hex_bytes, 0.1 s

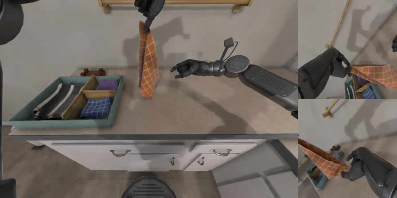R 125 237 422, -91 38 -19, -21 0 98, 26, tips 15 19 125, 15 75 126, 7 43 74, -10 40 66, -21 39 59. L -11 58 407, -39 89 24, -6 24 -97, 0, tips 16 -40 123, 16 -55 124, 7 -45 63, -10 -43 56, -22 -42 51. Base. Head 0 42. Camera 434, 0 69 72, 100 0 0

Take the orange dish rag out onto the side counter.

80382681E8658377C9BF57FE8197FF8008008008008008008008008008008008008008047FD800800800FFF800800800800800800800800800800800800800800800800800800800800
